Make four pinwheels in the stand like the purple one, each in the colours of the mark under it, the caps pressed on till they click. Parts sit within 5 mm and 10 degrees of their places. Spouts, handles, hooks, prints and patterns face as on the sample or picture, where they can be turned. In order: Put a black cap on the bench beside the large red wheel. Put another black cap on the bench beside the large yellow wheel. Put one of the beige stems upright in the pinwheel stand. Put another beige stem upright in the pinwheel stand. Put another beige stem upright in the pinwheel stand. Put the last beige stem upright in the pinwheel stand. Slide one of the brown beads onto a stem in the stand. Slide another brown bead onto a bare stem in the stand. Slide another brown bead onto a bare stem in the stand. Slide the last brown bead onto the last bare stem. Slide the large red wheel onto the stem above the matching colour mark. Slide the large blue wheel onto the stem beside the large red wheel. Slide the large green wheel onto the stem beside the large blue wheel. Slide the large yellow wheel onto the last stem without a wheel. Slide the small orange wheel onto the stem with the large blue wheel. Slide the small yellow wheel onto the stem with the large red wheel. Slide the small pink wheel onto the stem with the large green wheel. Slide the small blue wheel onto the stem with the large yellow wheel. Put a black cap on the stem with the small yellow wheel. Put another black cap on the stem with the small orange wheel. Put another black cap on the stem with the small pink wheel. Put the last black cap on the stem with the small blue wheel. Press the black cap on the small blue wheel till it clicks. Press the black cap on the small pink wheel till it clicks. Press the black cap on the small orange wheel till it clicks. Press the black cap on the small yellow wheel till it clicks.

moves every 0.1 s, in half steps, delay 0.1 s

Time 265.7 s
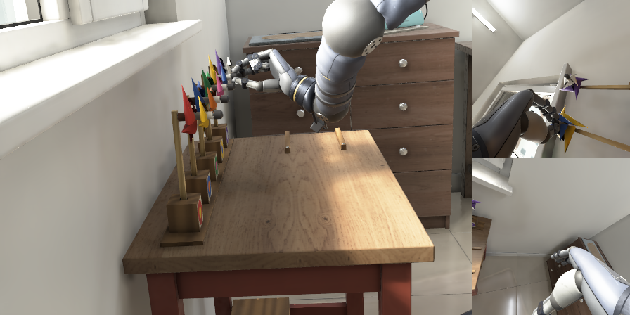C517 R596492651500600500424500565096t515488623i521606624m504606625r487607622l472604602e682483656 L499547567400500509493567426006t515466625i524445626m507444625r490458559l478460554e545518477

Lt500502500i500498500m500498500
Lt500503500i500497500m500497500
Lt500504500i500496500m500496500
Lt500505500i500491500m500494500r500500502l500500501
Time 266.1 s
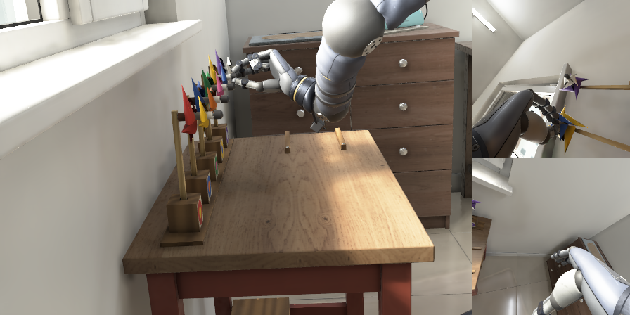C517 R596492651500600500424500565096t515488623i521606624m504606625r487607622l472604602e682483656 L499547567400500509493567426010t515468625i524443626m507442625r490458559l478460554e545518477

Lt500502500i500493500r500502503l501501503
Lr500502504l501502503
Lr500501504l501502503
Lr500501503l500500502
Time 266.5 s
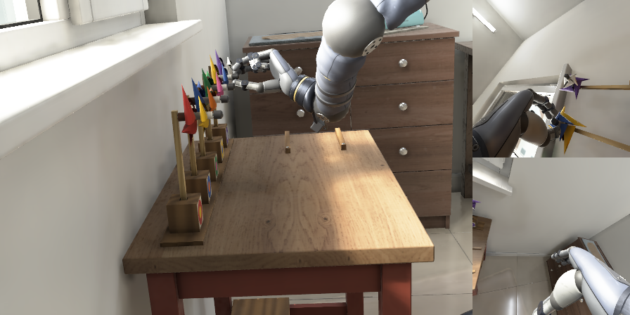C517 R596492651500600500424500565096t515488623i521606624m504606625r487607622l472604602e682483656 L499547567400500509493567426020t515472625i524436626m507437625r490459561l478460555e545518477

Lr500500502l500500502
Lr500500502
L511500499l501500501
L528500497l501499501
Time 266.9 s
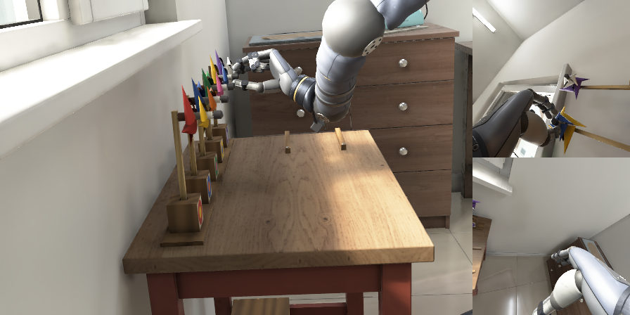C517 R596492651500600500424500565096t515488623i521606624m504606625r487607622l472604602e682483656 L499547567400500509493567426020t515471625i524435626m507436625r490460565l478462559e545518477

L545500496
L555500496
L549498497e506506499
L537500496e503504503
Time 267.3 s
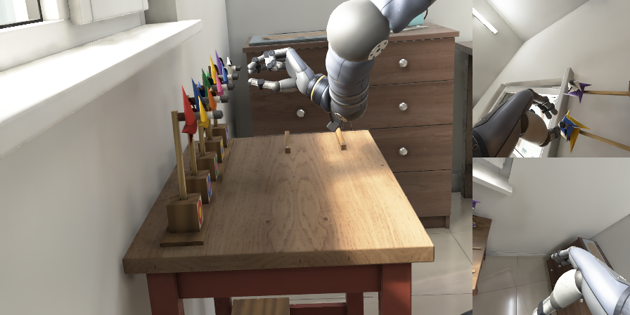C517 R596492651500600500424500565096t515488623i521606624m504606625r487607622l472604602e682483656 L509548566400500509493567426020t515471625i524435626m507436625r490460566l479461559e547520475

L521500499
hold
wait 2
L500498500
hold
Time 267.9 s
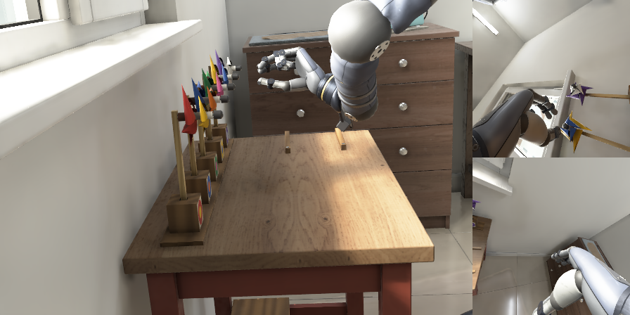C517 R596492651500600500424500565096t515488623i521606624m504606625r487607622l472604602e682483656 L513547566400500509493567426020t515471625i524435626m507436625r490460566l479461559e547520475

Lt515493499i501487501m500494502r500500501
Lt539476491i502463498m500471505r500500517l500501506
Lt549458476i502439484m499440498r497473548l496493529
Lt535446461i501441476m498428483r492422546l488461544
Lt504444456i500461477m497441473r493402516l479424524
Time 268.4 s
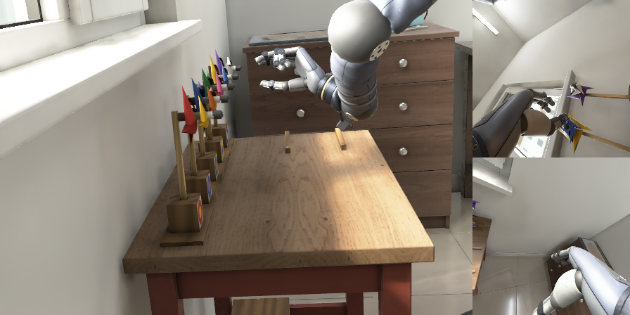C517 R596492651500600500424500565096t515488623i521606624m504606625r487607622l472604602e682483656 L513547566400500509493567426033t552451618i526400624m507407631r490459587l481461569e547520475

Lt491464470i500481484r496425488l483425498
Lt490484488i500496496m499493494r500466481l493461489
Lt496500502i499516511m500510507r500489491l499489492
Lt500511512i497567517m500556522r501522514l500507505
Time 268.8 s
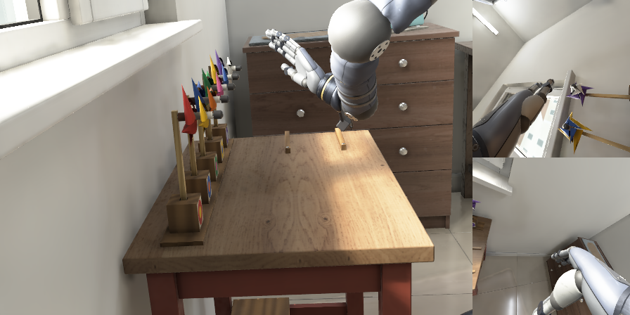C517 R596492651500600500424500565096t515488623i521606624m504606625r487607622l472604602e682483656 L513547566400500509493567426028t559398575i527360600m504349605r483361603l459383592e547520475

Lt492522520i495594484m501598497r505578514l508542512
Lt479530522i495576453m501594456r507602475l517575490
Lt477524515i497534451m500555442r506575441l517568460
Lt484514507i500505475l515534452
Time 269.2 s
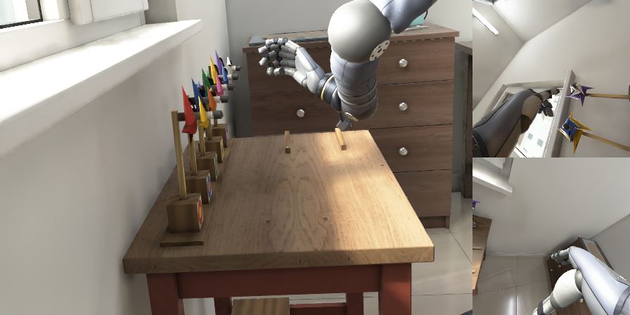C517 R596492651500600500424500565096t515488623i521606624m504606625r487607622l472604602e682483656 L513547566400500509493567426000t552418596i521454592m505447608r488435615l463429604e547520475

Lt488512504l506505472
Lt490513502i498500496m500500493r500499493l501500490
L500500500500498500500t491513502i498499496m500499495r500500498l500500497
L500502500502496494500t495512497i498498497r500499499
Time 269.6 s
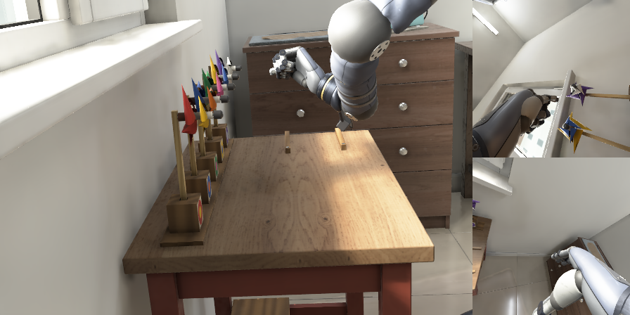C517 R596492651500600500424500565096t515488623i521606624m504606625r487607622l472604602e682483656 L513547566400500509493567426000t542423605i522458569m505461568r490463559l478463557e547520475

L500506500504492485500t499511499i499498498l500500499
L501506498508486478500t500503500i499499498
L500508497509482474500t499503500i500501497
L501510498511482470500
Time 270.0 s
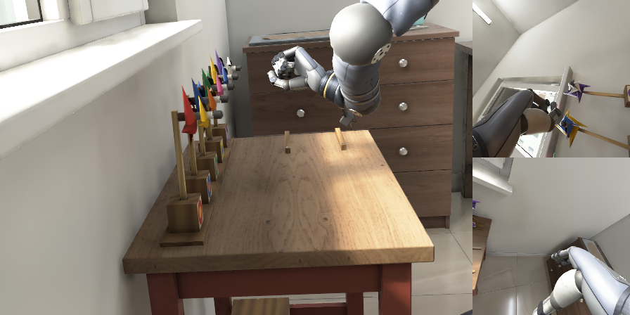C517 R596492651500600500424500565096t515488623i521606624m504606625r487607622l472604602e682483656 L513549565400510503505570428000t537433602i519456565m505460564r490462558l478463555e548522476

L500508500511482470500t498502500i501501499
L498508499511482470500
L497508497511482470500i501501500
L498508499510482469500t499499500e501504514
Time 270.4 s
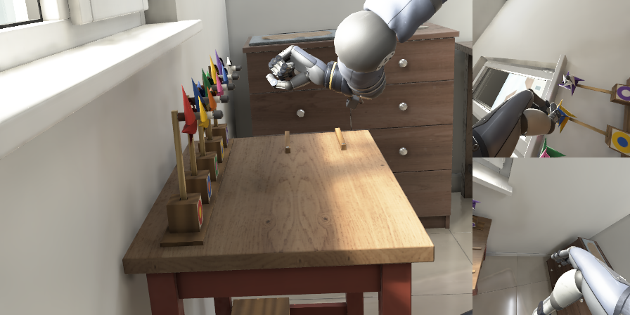C517 R596492651500600500424500565096t515488623i521606624m504606625r487607622l472604602e682483656 L513552565406532491530571437000t535436602i520457563m505460564r490462558l478463555e550525479

L497508497509482471500
L497508497510482472500
L497510497511482470500
L497508497511482470500
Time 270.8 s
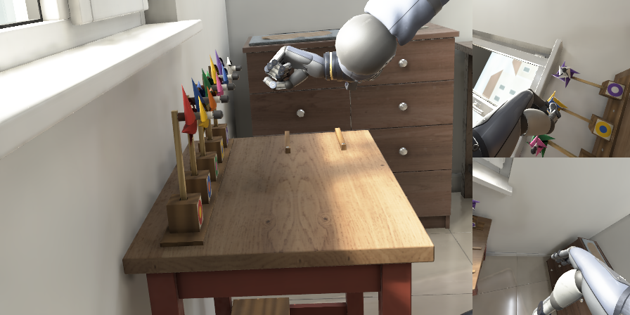C517 R596492651500600500424500565096t515488623i521606624m504606625r487607622l472604602e682483656 L512554564415551483551567446000t535435602i521458563m505460564r490462558l478463555e551527482

L497508497511482470500
L497510497511482470500
L495510496509482471500
L495510496509484471500e498500512
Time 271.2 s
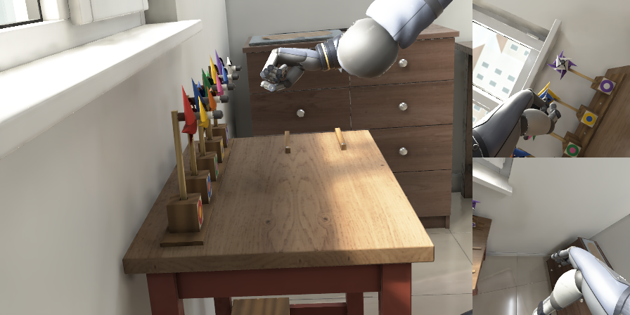C517 R596492651500600500424500565096t515488623i521606624m504606625r487607622l472604602e682483656 L512557563435572477574555462000t535435602i521458563m505460564r490462558l478463555e552528484

L493510496511484470500e497498510
L487508497510482472500
L481506498510484475500
L469502500508488481500
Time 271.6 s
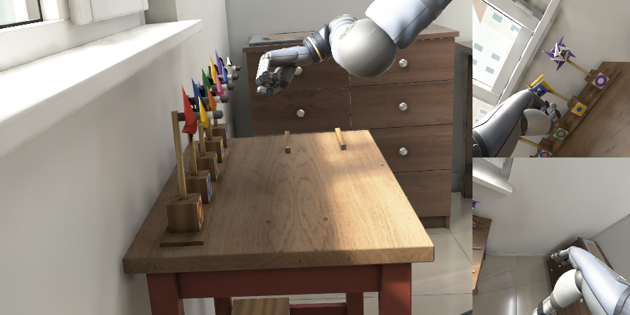C517 R596492651500600500424500565096t515488623i521606624m504606625r487607622l472604602e682483656 L512560562453585476587541474000t535435602i521458563m505460564r490462558l478463555e552528487

L457500501504490485500
L461500504503494490500
L469500503502498494500
L476498501
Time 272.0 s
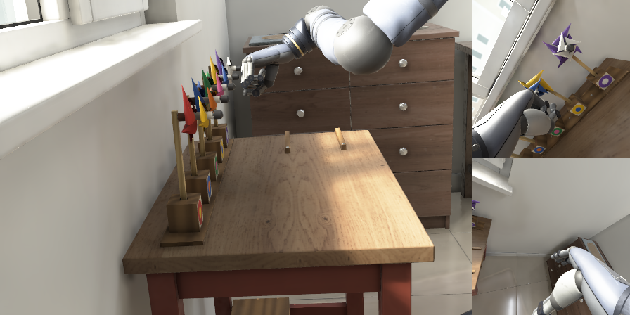C517 R596492651500600500424500565096t515488623i521606624m504606625r487607622l472604602e682483656 L504561563468592477595529485000t535435602i521458563m505460564r490462558l478463555e551527489

L479498501
L479500501
L477500499
L470502499i500500501
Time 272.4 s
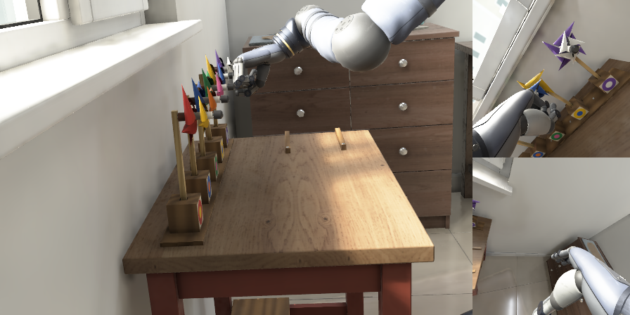C517 R596492651500600500424500565096t515488623i521606624m504606625r487607622l472604602e682483656 L500561563469592477595528485000t535435602i520458563m505460564r490462558l478463555e550526490

L467502499
L468502497
L470502499499496494500m500499502
hold
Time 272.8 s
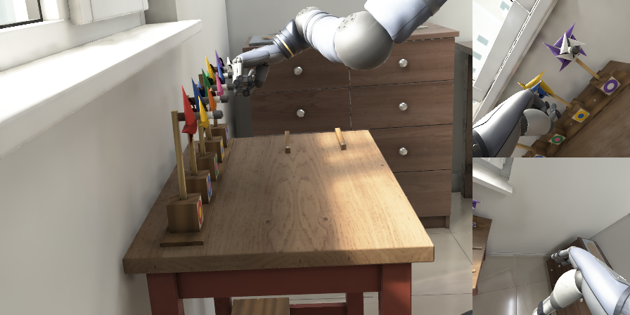C517 R597492651499600500424500565096t515488623i521606624m504606625r487607622l472604602e682483656 L499561563466591478594531483000t535435603i520459562m505461562r490462558l478463555e550526489

hold
Li501499503
Lm500498503
L468498497
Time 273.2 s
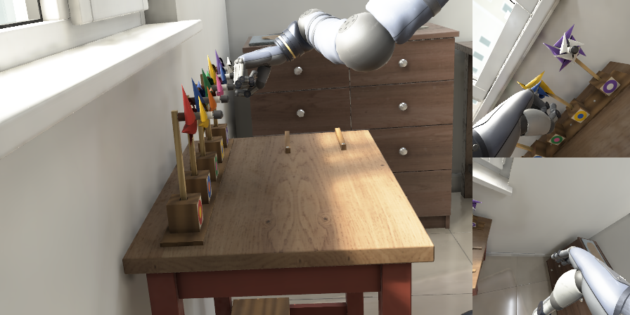C517 R597492651499600500424500565096t515488623i521606624m504606625r487607622l472604602e682483656 L500561563464591479593533483000t535435603i520459561m505461561r490462558l478463555e551527489

L487498497i500498503
L511498496i500498504m500497504
L538498495i500497504m500497504e500502503
L556498489
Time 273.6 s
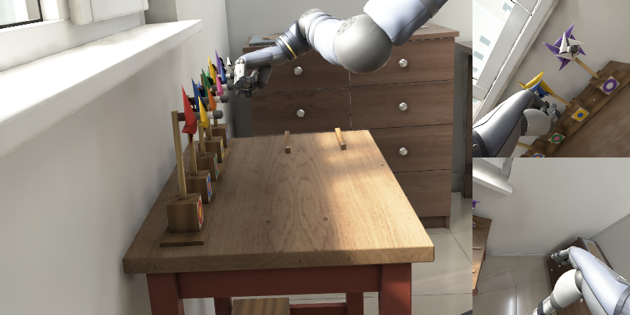C517 R596492652500600500424500565096t515488623i521606624m504606625r487607622l472604602e682483656 L501561563465591478594532484000t535435603i521458564m506460564r490462558l478463555e551527489

L554496466i500500499m500501499
L537498440
L512502414i500502498
L495502400i500501499
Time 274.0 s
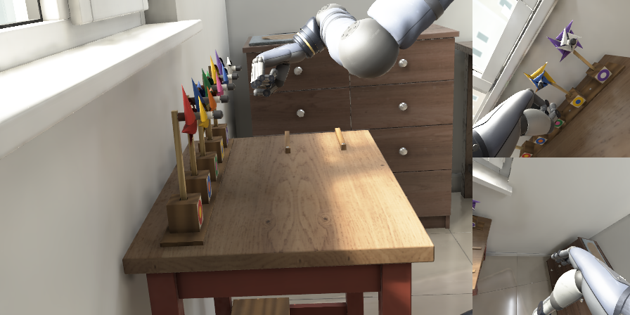C517 R596492652500600500424500565096t515488623i521606624m504606625r487607622l472604602e682483656 L511561556468592477595529485000t535435602i521457565m506459565r490462558l478463555e552528482

L487500399e499462401
L480500411
L466500444
L458500476
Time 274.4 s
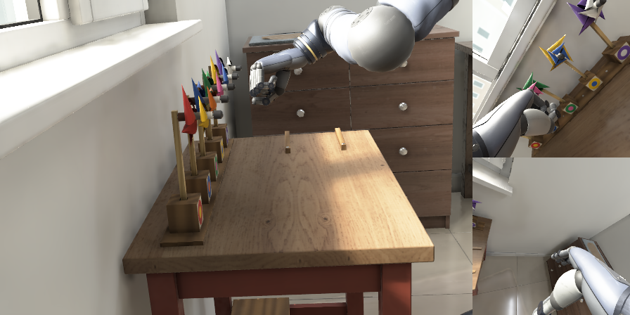C517 R596492651500600500424500565096t515488623i521606624m504606625r487607622l472604602e682483656 L509561534469592477595528485000t535435602i521458564m506459564r490462558l478463555e552521461

L460500495
L466500500
L475500502
L480498502
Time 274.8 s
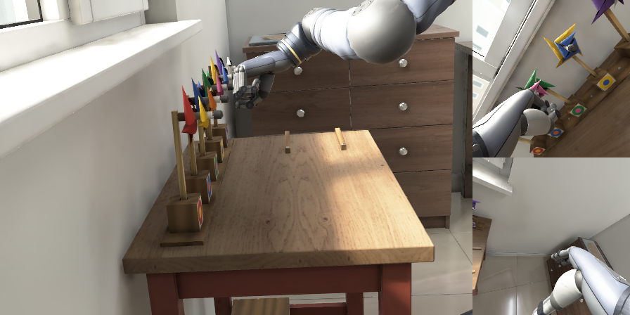C517 R596492651500600500424500565096t515488623i521606624m504606625r487607622l472604602e682483656 L500561532469592477595528485000t535435602i521458564m506459564r490462558l478463555e551519458

L480498502
L476500501
L472502500
L467502499
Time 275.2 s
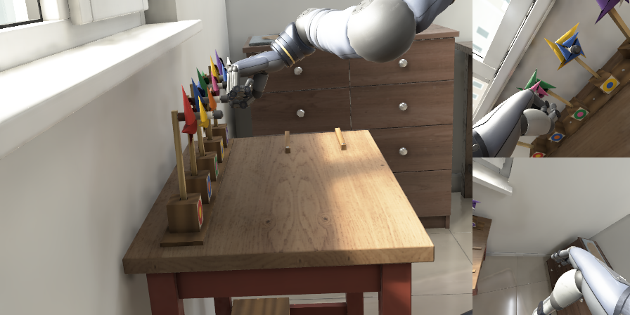C517 R597492651500600500424500565096t515488623i521606624m504606625r487607622l472604602e682483656 L497561532468592478595529484000t535435603i521458563m506460563r490462558l478463555e551519459

L466502498
Lm499499502
hold
Lm499499503
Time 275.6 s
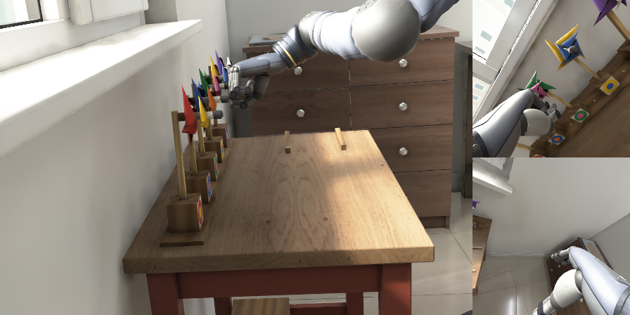C517 R597492651499600500424499565096t515488623i521606624m504606625r487607622l472604602e682483656 L498561532465591479593532483000t535435603i520459562m506461561r490462558l478463555e552519459

L463498498
Lm499499504
L472498500
L493498496i501498503m499498504
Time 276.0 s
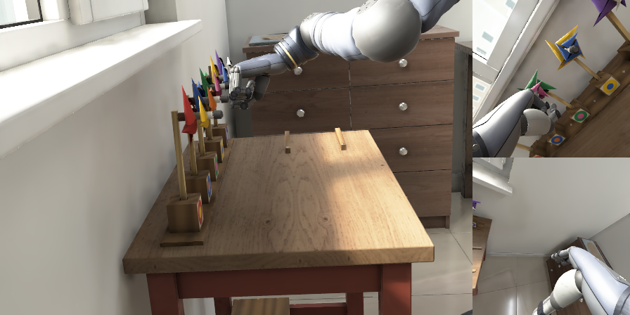C517 R597492651499600500424499565096t515488623i521606624m504606625r487607622l472604602e682483656 L498561532464591479593533483000t535435603i520459561m505461561r490462558l478463555e552519458

L517498496m500497504
L542498496i501498503m500497504e498498499
L558498486m500499501
L550496461i500501500m500501499
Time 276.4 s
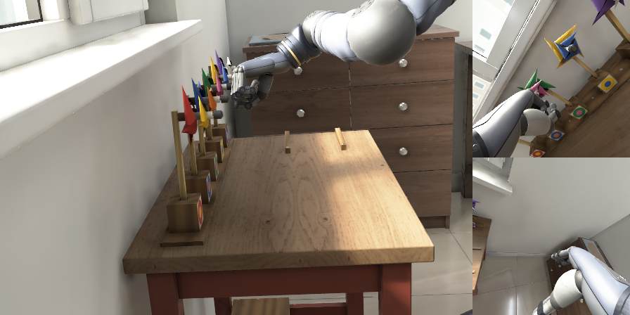C517 R595492652500600500424500565096t515488623i521606624m504606625r487607622l472604602e682483656 L502561532467592478594530484000t535435602i521457564m505459566r490462558l478463555e552519458

L531498435i500501499m500501498
L508502411
L493502398
L485500399m500500499
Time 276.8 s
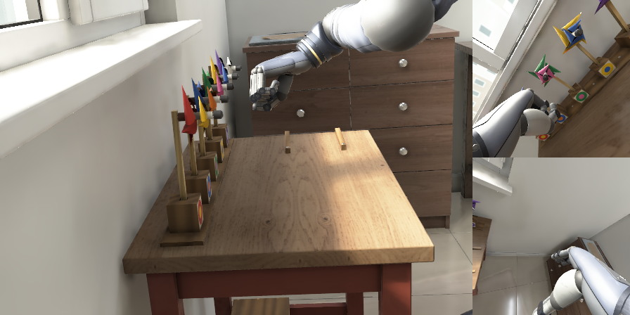C517 R596492651500600500424500565096t515488623i521606624m504606625r487607622l472604602e682483656 L509561518469592477595528485000t535435602i521458564m505459565r490462558l478463555e554512445

L478498417
L465498451
L457500480
L460502495
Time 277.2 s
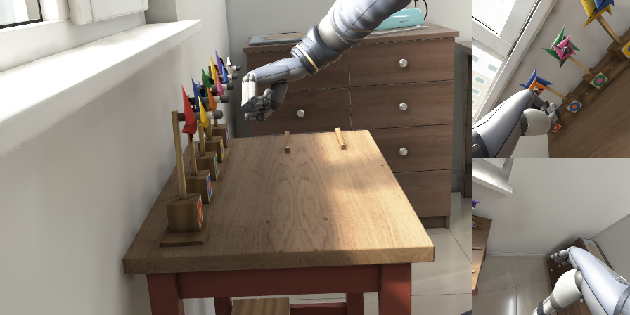C517 R596492651500600500424500565096t515488623i521606624m504606625r487607622l472604602e682483656 L505561501469592477595528485000t535435603i521458564m505459564r490462558l478463555e556495433

L470500501
L477498502
L479498503
L477500502
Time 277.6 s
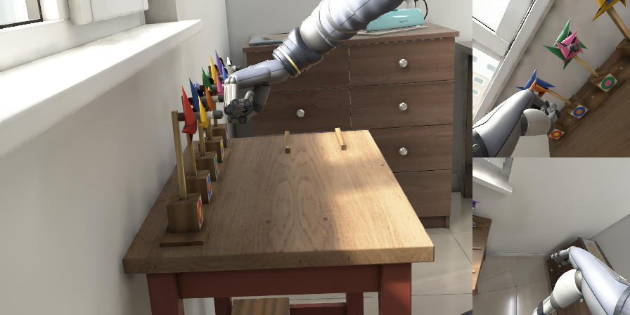C517 R596492651500600500424500565096t515488623i521606624m504606625r487607622l472604602e682483656 L497561500469592477595528485000t535435603i521458564m505459564r490462558l478463555e555495434

L474502500m501500501
L469502500i499500500
L467502499
L468502497
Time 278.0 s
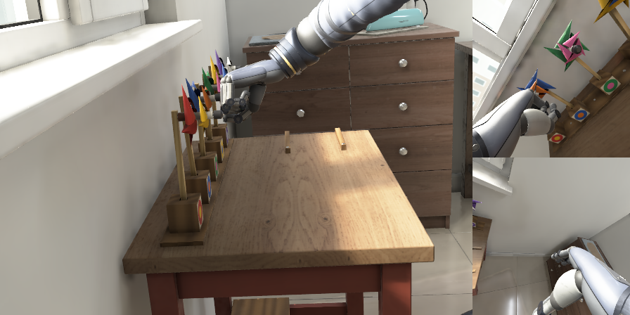C517 R597492651500600500424500565096t515488623i521606624m504606625r487607622l472604602e682483656 L495561501467592478594530484000t535435603i521459563m506461562r490462558l478463555e555497434

hold
L468502497
Lm500498504
Li501499502
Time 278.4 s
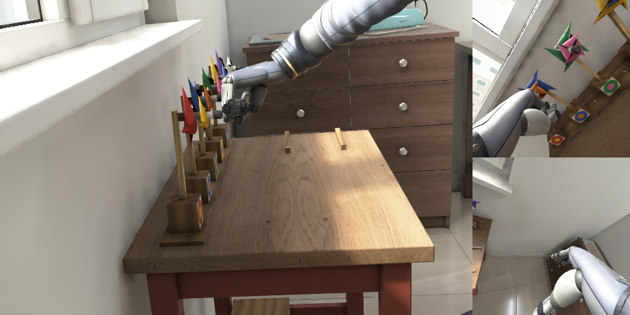C517 R597492651499600500424500565096t515488623i521606624m504606625r487607622l472604602e682483656 L495561501465591479593532483000t535435603i520459561m506461561r490462558l478463555e556497434

Lm499497505
L471498497i501499503
L493498496m499497506
L517498496i501498503
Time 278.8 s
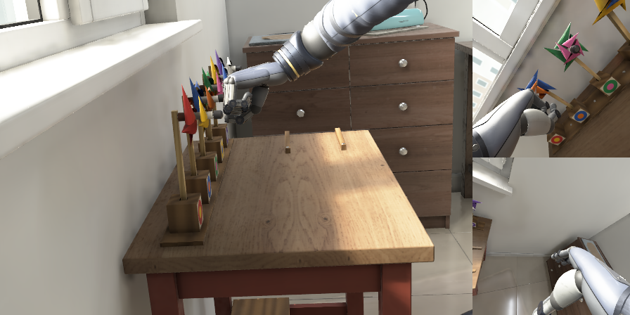C517 R597492651499600500424500565096t515488623i521606624m504606625r487607622l472604602e682483656 L495561501464591479593533483000t535435603i520459562m506461562r490462558l478463555e556497434

L541498497i501498503m500498504e497482497
L555498486i500499501
L550498458i500501500m500501498
R501498498 L533500431m500502497
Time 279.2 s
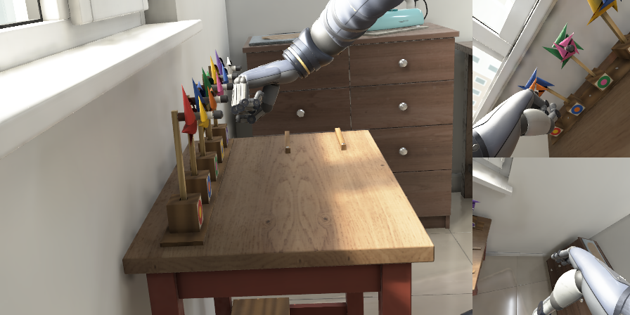C517 R595492652500600500424500565096t515488623i521606624m504606625r487607622l472604602e682483656 L502561500468592478594529485000t535435602i521457565m505458567r490462558l478463555e555492433

R497500497 L510502410i500501499
L492502400
L486500400
R503500503 L479498418
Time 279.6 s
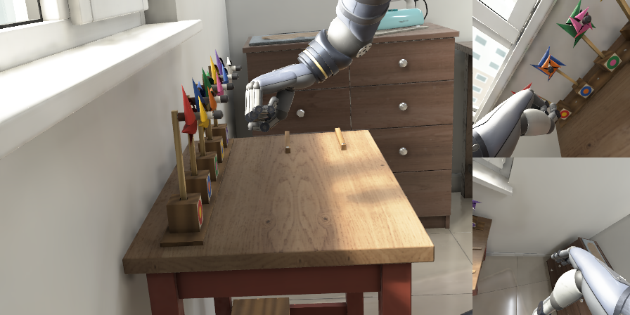C517 R595492651500600500424500565096t515488623i521606624m504606625r487607622l472604602e682483656 L506561481469592477595528485000t535435603i521458564m505460564r490462558l478463555e557471428

L464498452
L457500480
L460500495
L469500500
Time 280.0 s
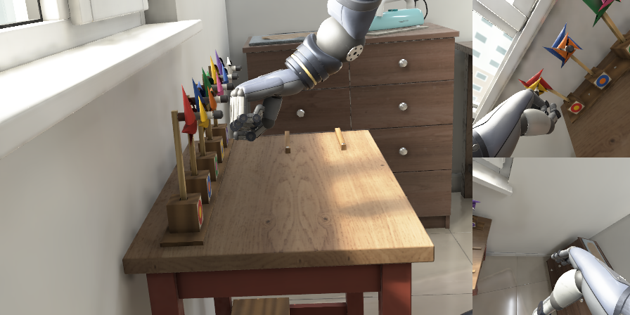C517 R596492651500600500424500565096t515488623i521606624m504606625r487607622l472604602e682483656 L500561469469592477595528485000t535435603i521458564m505460564r490462558l478463555e557461429

L477500502
L481498505
L477498502
L474500500i499500500
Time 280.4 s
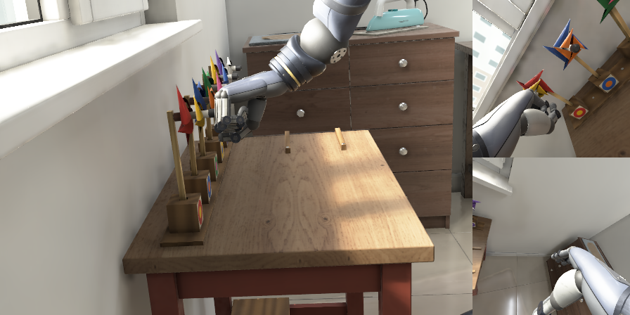C517 R596492651500600500424500565096t515488623i521606624m504606625r487607622l472604602e682483656 L494561469469592477595528485000t535435603i521458564m505460564r490462558l478463555e557464428

L469500500
L466500500m500499501
Li500499501
L469500500m501498502
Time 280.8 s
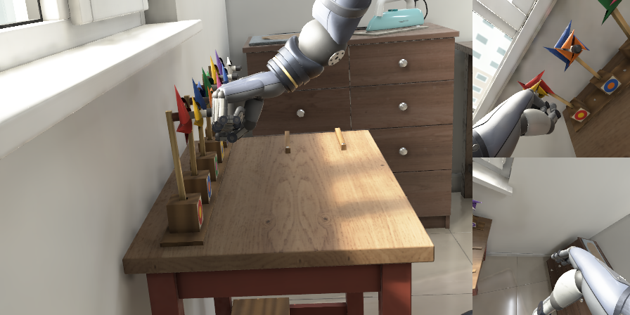C517 R597492651499600500424500565096t515488623i521606624m504606625r487607622l472604602e682483656 L492561470467592478594530484000t535435603i520459562m505461562r490462558l478463555e557466428

R489504501
hold
R489504504
hold
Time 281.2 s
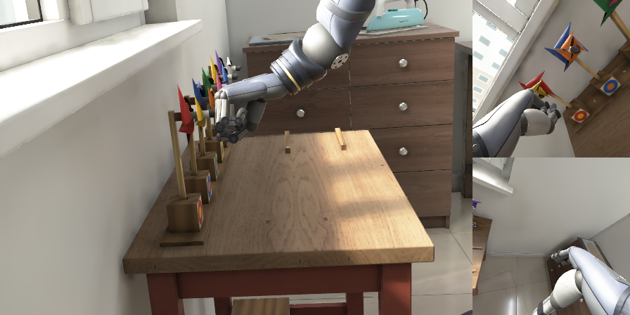C517 R597492651499600500424499565096t515488623i521606624m504606625r487607622l472604602e682483656 L493561470465591479593532484000t535435603i520459561m506461561r490462558l478463555e557466428

L469496500i501498503m500498504
L486496499
L511492496m499498505
R490504502 L538484495i500498504m499497505
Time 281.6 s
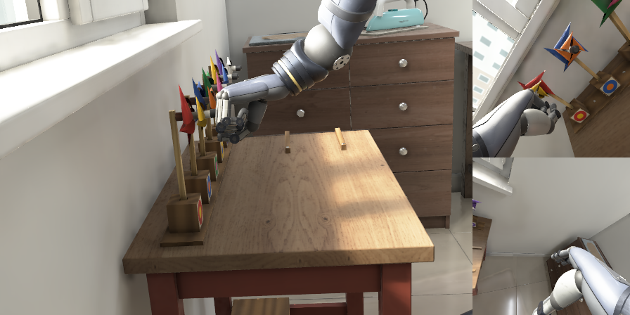C517 R597492651500600500424500565096t515488623i521606624m504606625r487607622l472604602e683483656 L493561470464591479593533484000t535435603i521458562m506460562r490462558l478463555e557466428

L565476494i500499503m499498504
R504498498 L583472491i500501500m500501500
R503498497 L585470488i500501499m500502498
R497500497 L579474490500498497500m500502497
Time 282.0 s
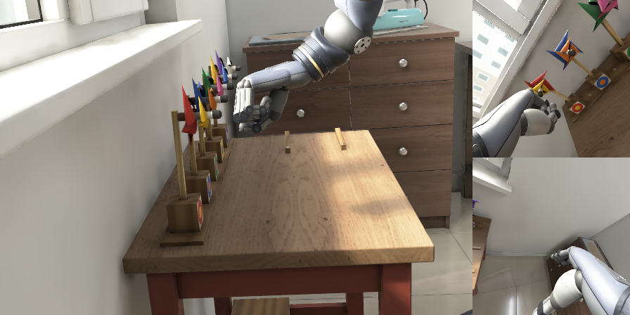C517 R596492652500600500424500565096t515488623i521606624m504606625r487607622l472604602e683483656 L505557469468592477594529485000t535435602i521457565m505458567r490462558l478463555e558455430

L569476495i500501499
L552482499
R502498501 L534488500
R503498500 L516494500
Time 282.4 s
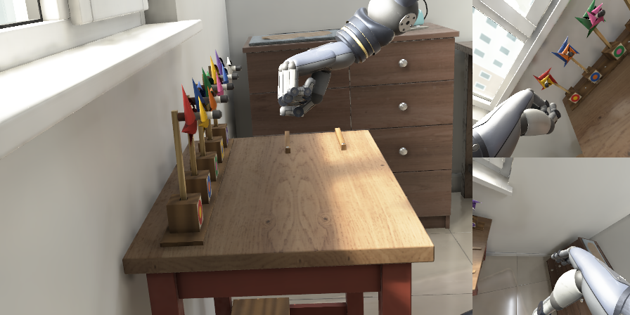C517 R595492651500600500424500565096t515488623i521606624m504606625r487607622l472604602e682483656 L519552467469592477595528485000t535435602i521458564m505460564r490462558l478463555e560447431

R503500500
L499500502
hold
hold
